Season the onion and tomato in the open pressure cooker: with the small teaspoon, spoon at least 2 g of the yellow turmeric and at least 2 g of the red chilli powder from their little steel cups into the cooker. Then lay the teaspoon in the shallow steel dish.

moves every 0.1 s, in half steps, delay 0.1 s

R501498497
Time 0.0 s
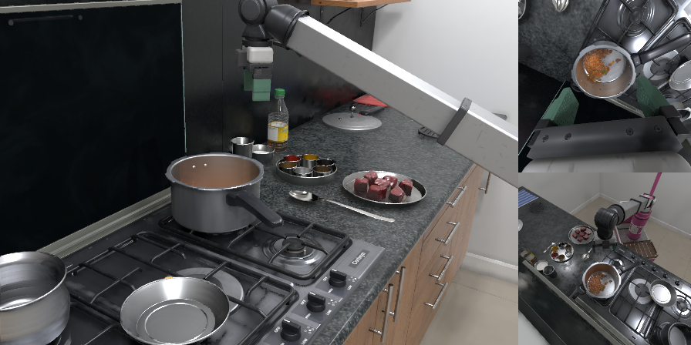C522 R500569543501600500520500402094e521529532

R499498498
hold
hold
R499498498
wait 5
R500494496
hold
R500494496
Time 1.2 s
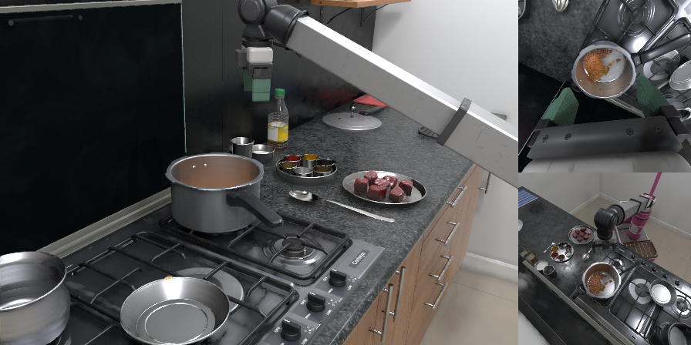C522 R500569543501600500520500402094e521529532

hold
hold
R490502513503502507476
R479508533508502514500
R474520561510504518500
R476530582510510518500
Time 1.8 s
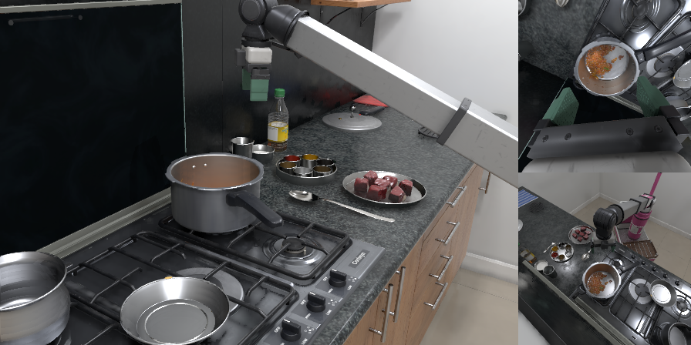C522 R498570546496600502519503402087e521530534

R485540604505536517500
R495544611500562515500
R504548613495576513500
R512552612492580512500
R520552609490580508500
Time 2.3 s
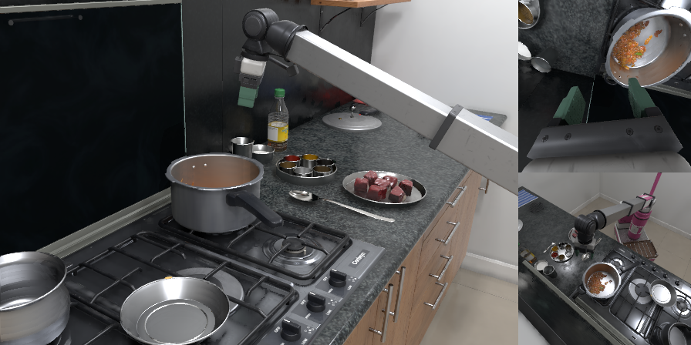C522 R494581572485598509482507402070e523540554

R525554605488578507500
R530556602487578505500
R536556600489578505500
R542556600488580503500
R543558597487580501500
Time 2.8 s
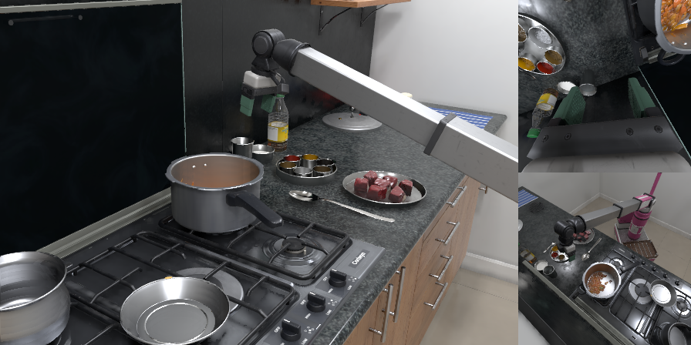C522 R501595599486598510423495437070e528554580

R549558596487580499500
R550560594487578499500
R557560593488578498500
R557558589488580497500
R559560588490580496500
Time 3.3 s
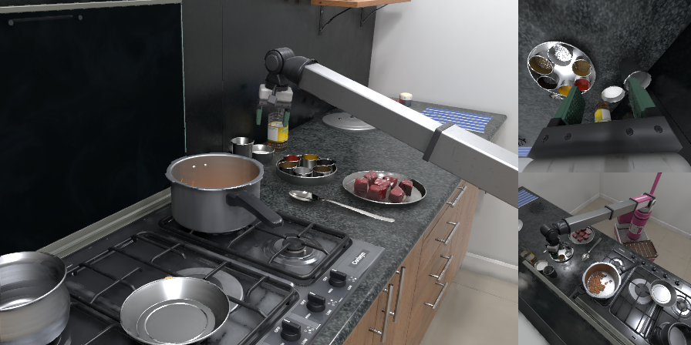C522 R513611624492599507400492502070e536568604

R561560587490578496500
R559554577491572495500
R551546565493562494500
R537532545496544495500
R523518529497528499500
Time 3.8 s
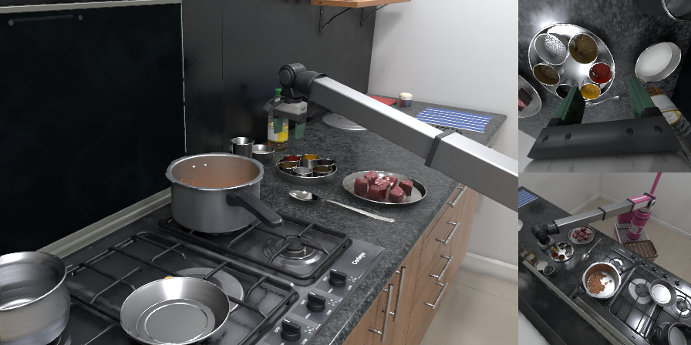C522 R528627645499600501422498563070e546582627

R512506512500514500500
hold
hold
hold
hold
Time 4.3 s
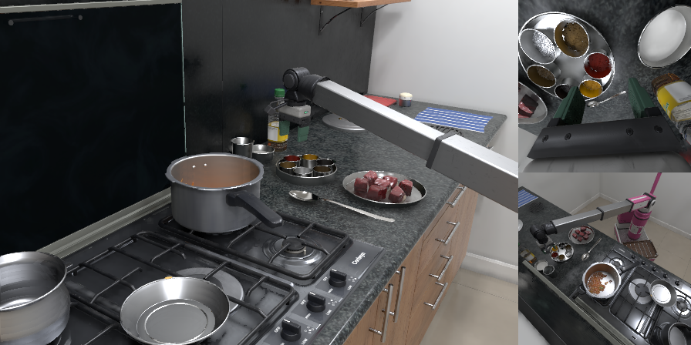C522 R531630650500600501431499572070e549584631

hold
R497496497
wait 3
R500506494
R500520489
R500538485500502500500
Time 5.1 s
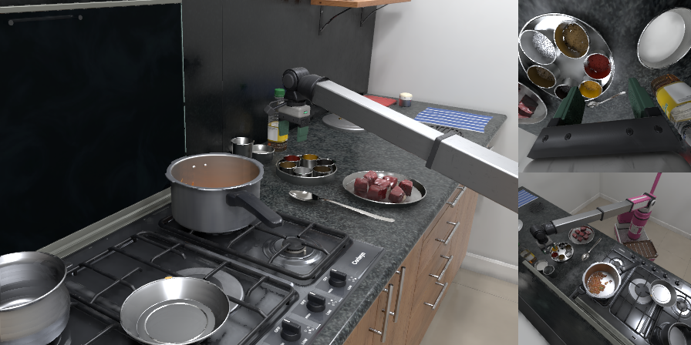C522 R531630649500600501431499572070e549585631

R499550483
R499558481
R499554483500502500500
R500544489
R500530496
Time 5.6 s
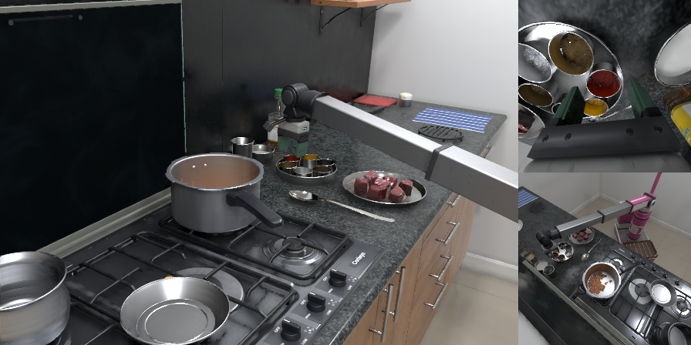C522 R531643645500600500432499573070e549597627

R499514498
hold
hold
R502496499500500500480
hold
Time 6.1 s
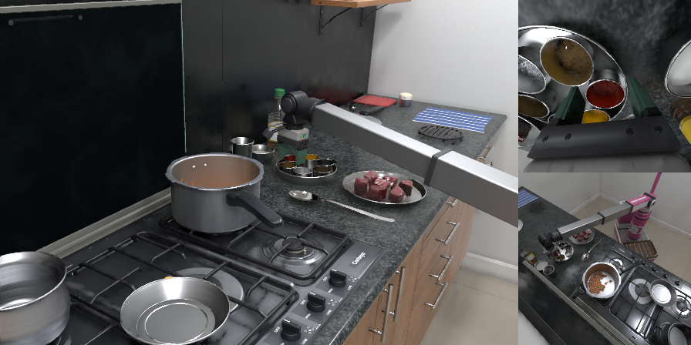C522 R531648645500600500432500573070e549601626

hold
hold
hold
R499496498
R499496498500500500493
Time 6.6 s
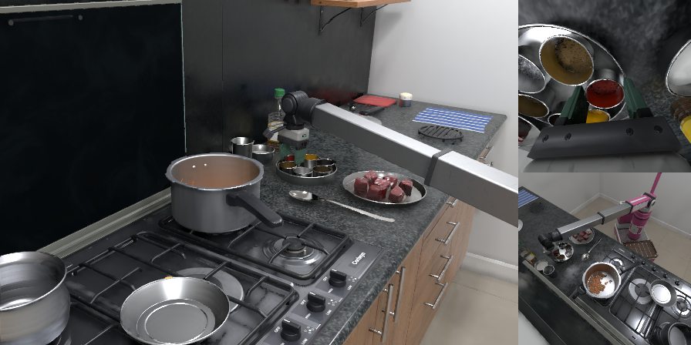C522 R531648645500600500432500573057e549601627

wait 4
R502496499
hold
hold
hold
R499478498
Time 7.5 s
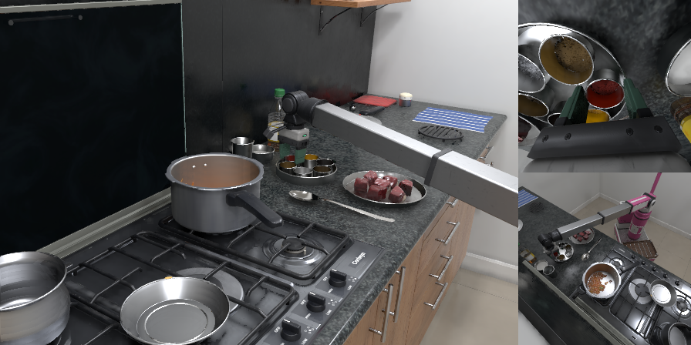C522 R531648645500600500432500573057e549601627

R499456498
R501432497499500503500
R502424499493502509500
R504432500473506529500
R505446502452512551500
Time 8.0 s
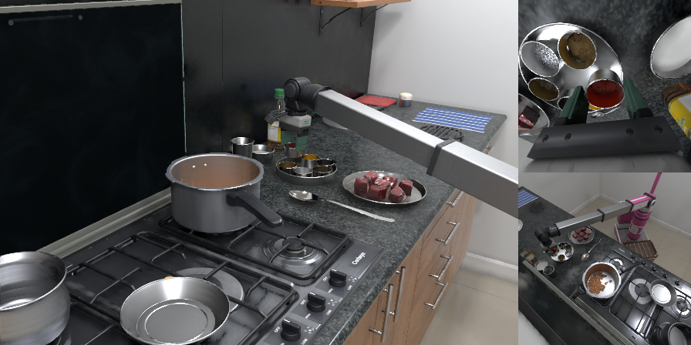C522 R531635645495600497433499574057e550591628

R505460502439514562500
R505466502436514564500
R505476502434516560500
R505484502435516556500
R503492501434514550500
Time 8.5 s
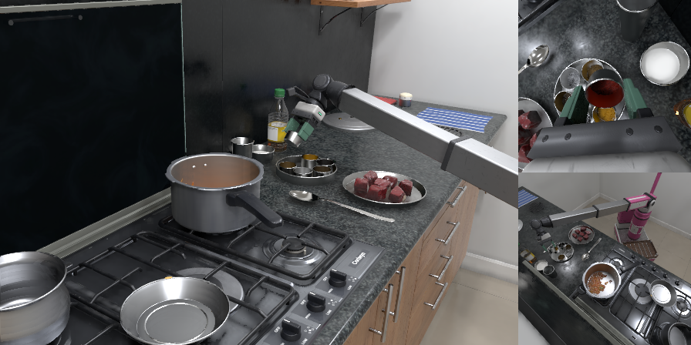C522 R533627646446570453442509581057e572593647

R503498501436512544500
R502500499444508537500
R501502497454504530500
R499498498474502522500
R500498500493500514500
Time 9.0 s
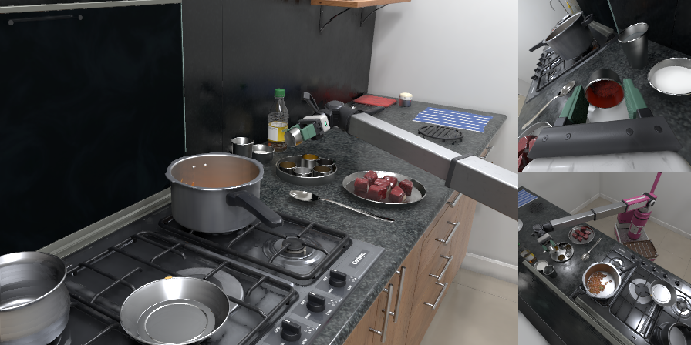C522 R533627647426521436442528576057e584616656

R501496497504498509500
R499498498507498506500
R499496498506498504500
R499496498506498504500
R501496497507500506500
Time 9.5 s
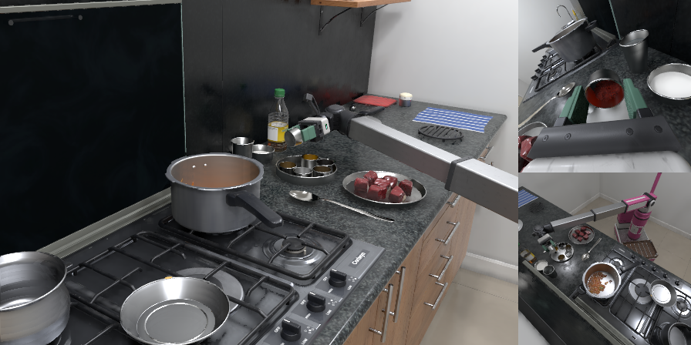C522 R533627647426517436439522576057e584619657

R499496498507500506500
R499496498506498504500
R499496498506498504500
R499496498514498507500
R499496498519496509500
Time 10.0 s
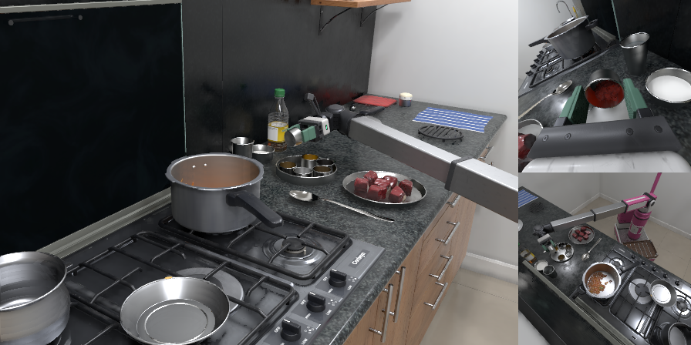C522 R533627647425517436438515577057e584619657

R499496498526494511500
R501496497528494510500
R501496497529494512500
R499496498526494511500
R499496498524494511500
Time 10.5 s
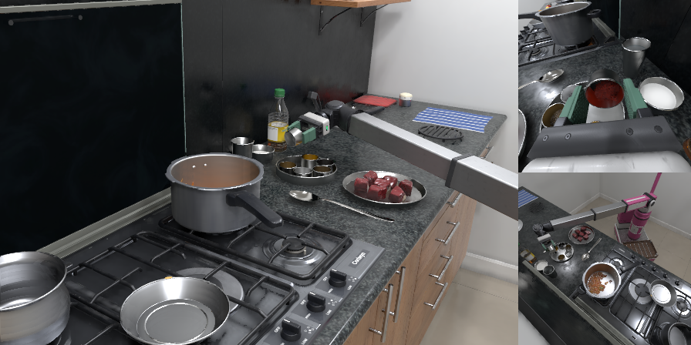C522 R533627647427525437433491574057e584616657

R499496498523492514500
R499498498523492514500
R499498498523492512500
R501496497523494512500
R499494498521492515500
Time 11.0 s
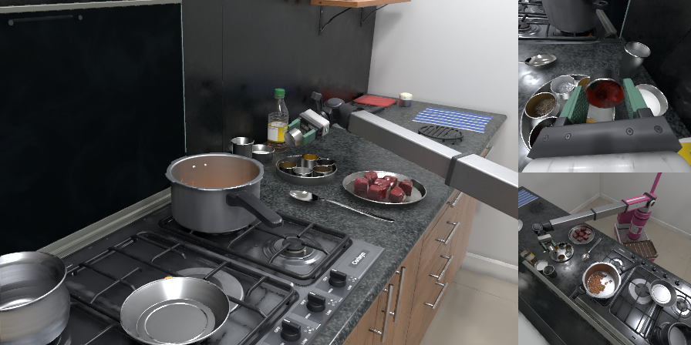C522 R533627647428529438431469565057e583614656

R499494498521492515500
R499496498523492512500
R501496497524492510500
R498496496524492510500
R498496496523492512500
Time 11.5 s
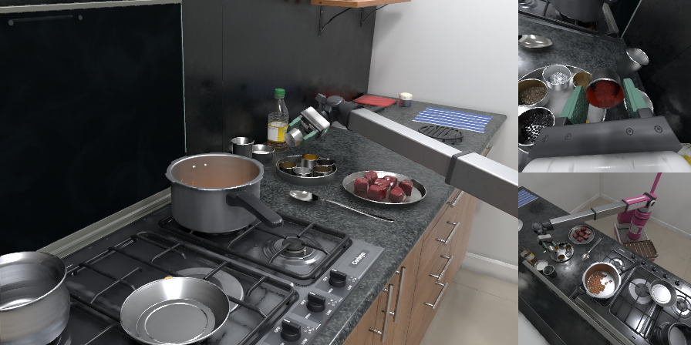C522 R533627647429534439431449552057e583612656

R499496498523490512500
R499494498522490510500
R499494498524490510500
R501496497524490510500
R501496497522490510500
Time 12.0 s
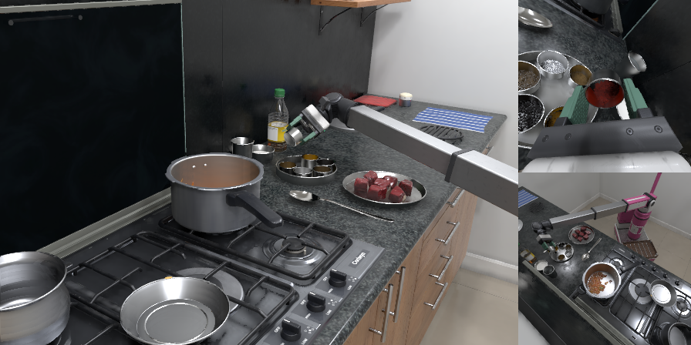C522 R533627647430539440433434534057e582609655

R499496498522490510500
R498496496522490510500
R499496498522490510500
R499498498523490508500
R499496498520492502500
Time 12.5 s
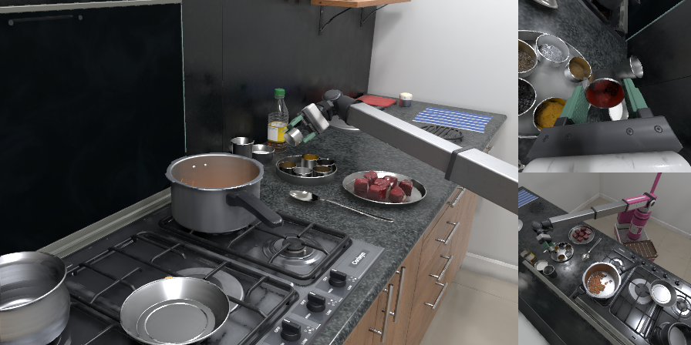C522 R533626647432544442438423515057e581607654

R498496496518496490500
R498496496507512465500
R496496495498530438500
R496496495497546425500
R496496495500554422500
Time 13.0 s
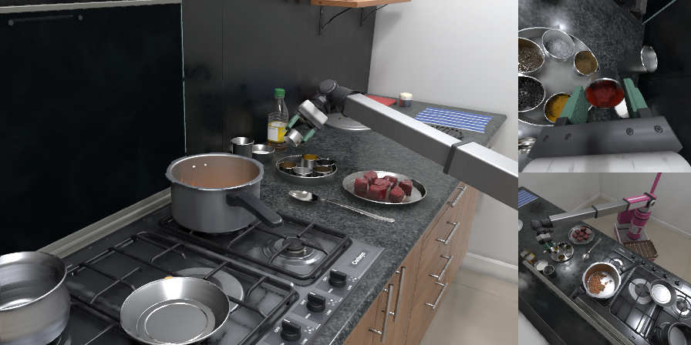C522 R532626646443566451420443517057e577598651

R498500494505560424500
R495502493511562428500
R496518495521562432500
R496534495529556436500
R497552497532544447500
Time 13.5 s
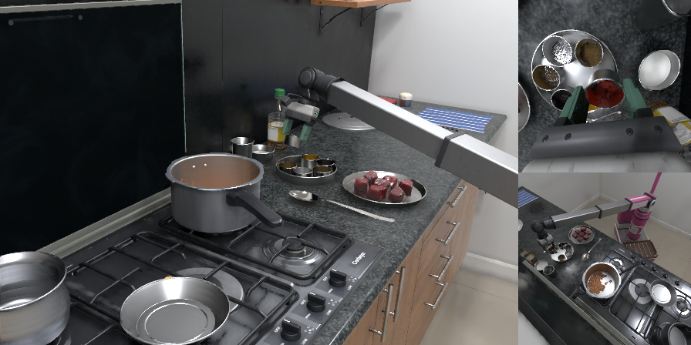C522 R532629646478596482420492559057e561586637

R497564497527532461500
R499568498517518478500
R498560496
R501542497
R499526498500500500510
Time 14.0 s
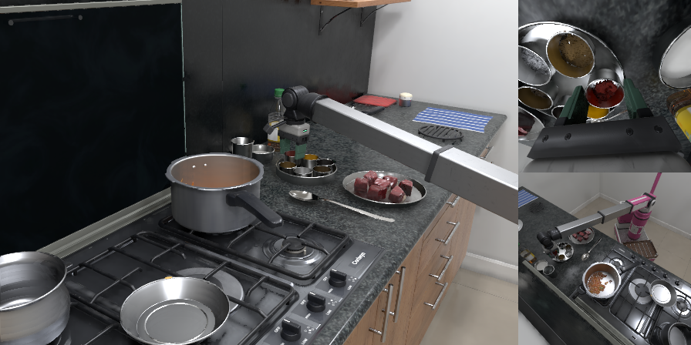C522 R531645645500600501432500574057e549597627

R499508498
hold
hold
hold
hold
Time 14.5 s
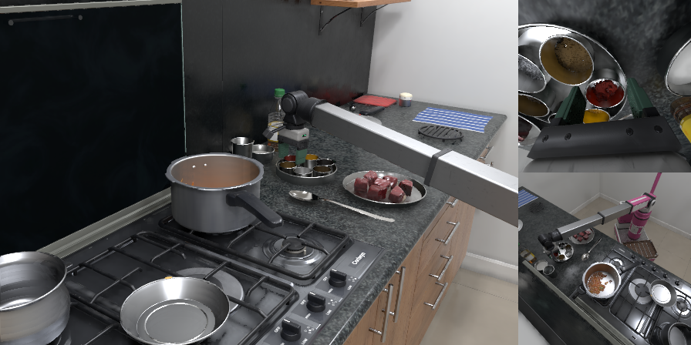C522 R531648645500600501432500574067e549601626

hold
R500484500
R502470499500502500500
R511458500500516500500
R520458502500536500500
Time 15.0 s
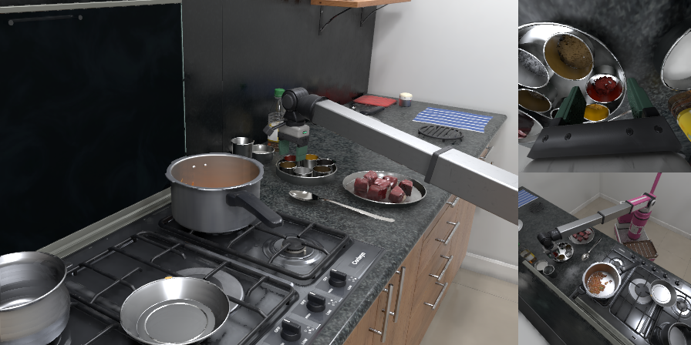C522 R531644645500600500433500574067e549598627

R530472505500556500500
R535492507498570501503
R540502507498578501500
R541504509500580500500
R538502508500574500500
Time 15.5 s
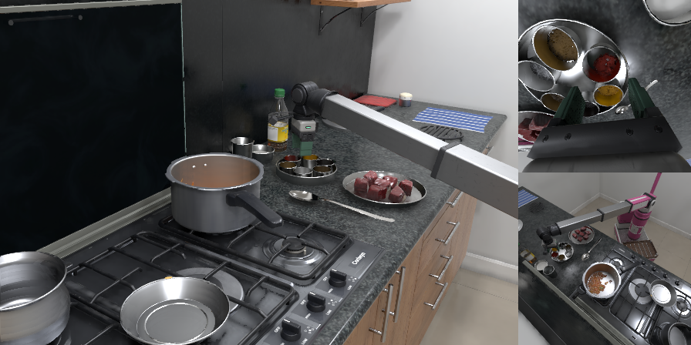C522 R540641647500600500483500598070e556594629

R534502508500566500500
R526500504500550500500
R516500502500534500500
R509498501500516500500
hold
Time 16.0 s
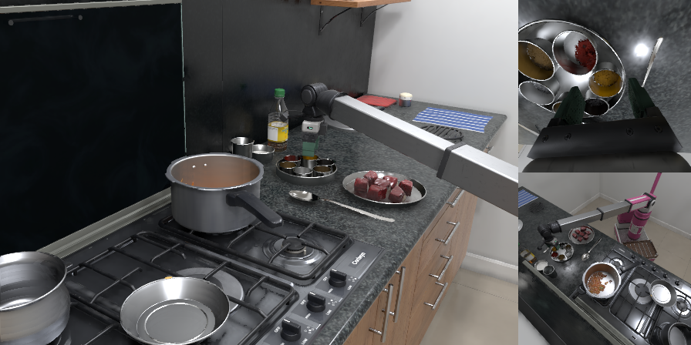C522 R547642649499600500528500596070e564595630

hold
hold
R499508498500502500500
R502518499
R502526499500504500500
R502524499
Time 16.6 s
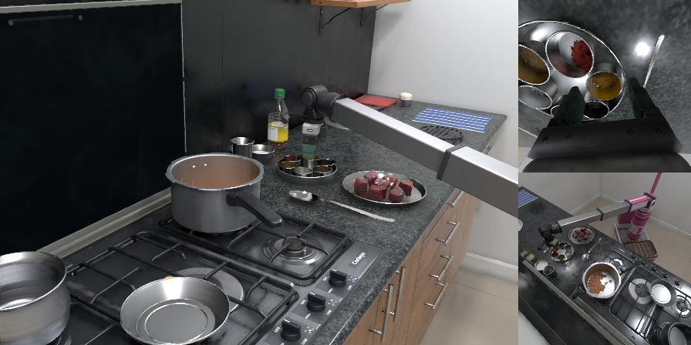C522 R547644650500600500530500595070e564597630

hold
R499502498
R499496498
R499496498502500499480
hold
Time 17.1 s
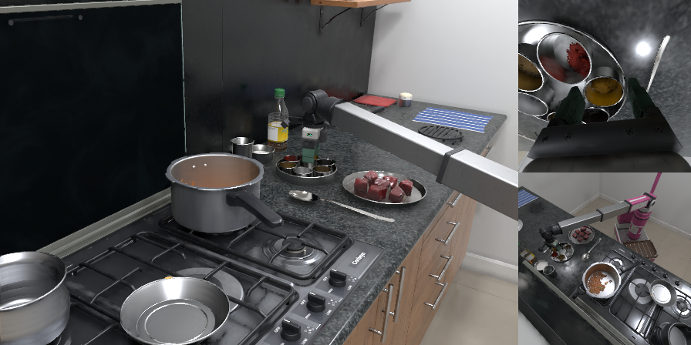C522 R547648650500600500531500595070e564601630

hold
hold
hold
hold
hold
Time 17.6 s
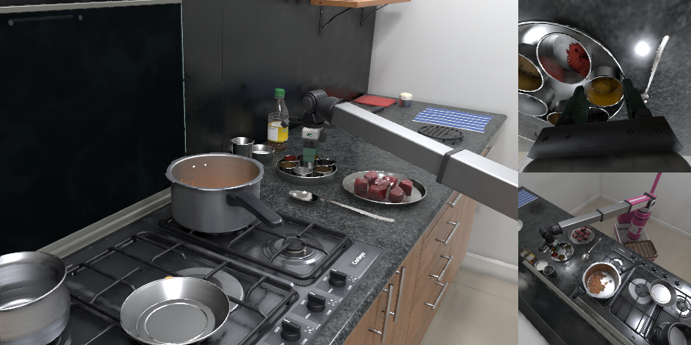C522 R547647650500600501531499595055e564601630

hold
R501478497
R501456497
R501432497497500503500
R501424497491502510500
R503430501475508532500
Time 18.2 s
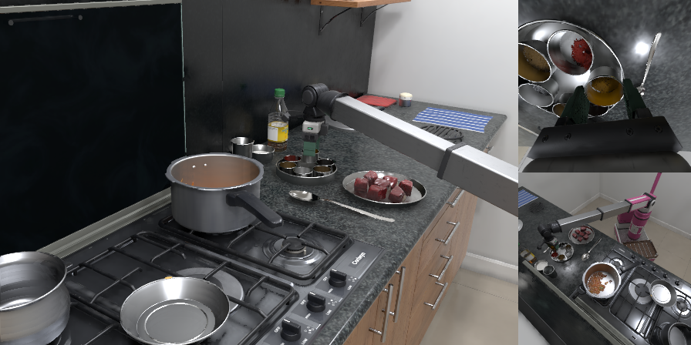C522 R547640649499600500531500595055e565594630

R505446502455512554500
R509462505441514566500
R505468502437514568500
R505476502438514563500
R505484502438514559500
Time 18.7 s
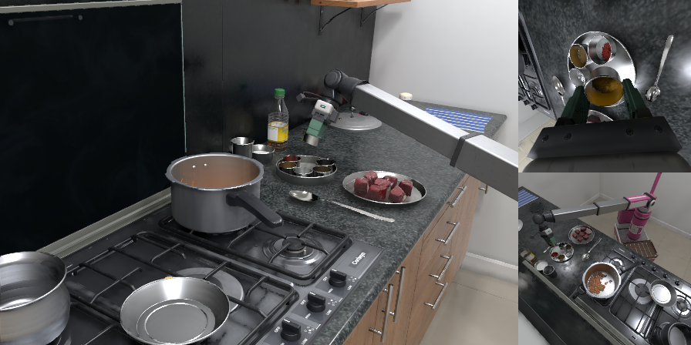C522 R548628650457584466529548583055e584590646

R505492502436514555500
R503498501437512551500
R503502501441508545500
R502502499449504539500
R501500497467502529500
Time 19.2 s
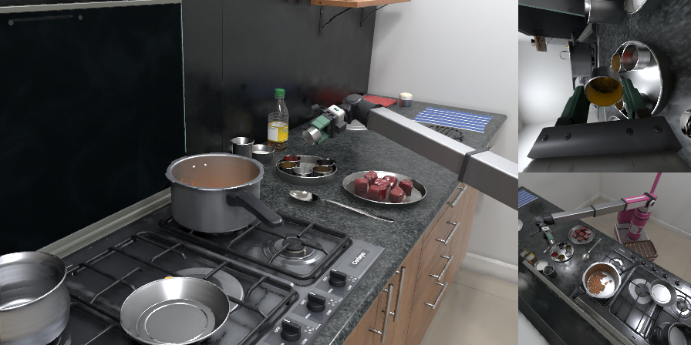C522 R549627651425529441503591541055e600614658

R499498498486500519500
hold
R499496498504498505500
R499498498506498504500
R499498498506500504500
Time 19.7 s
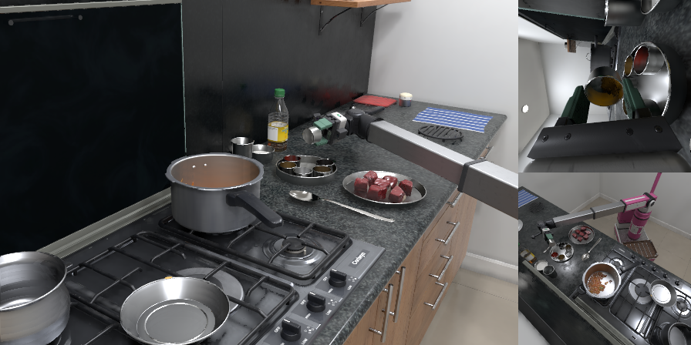C522 R549627651422509438489595528055e601623659

R499496498503500503500
R501496497503500503500
R499496498506500504500
R499498498506500504500
R499496498505500502500
